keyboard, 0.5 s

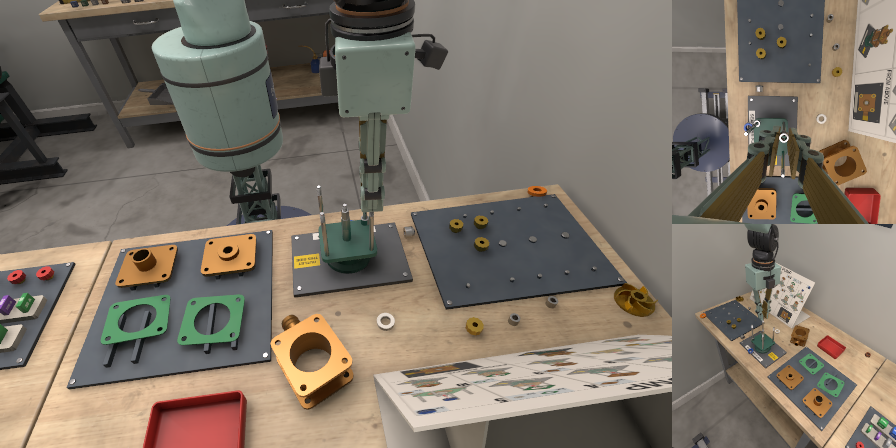R 30 379 439, 0 100 0, -1 0 -100, 14. Camera 563, -5 71 70, 100 7 0

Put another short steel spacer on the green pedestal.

> f10 x7
